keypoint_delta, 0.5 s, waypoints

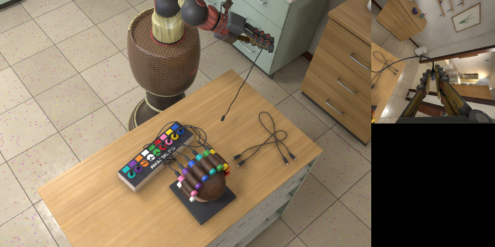R 288 927 938, 88 48 2, 47 -85 -25, 12. Base. Camera 2437, 2 83 56, 100 -2 0

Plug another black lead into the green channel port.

R500500500506490497494510503 B500500500
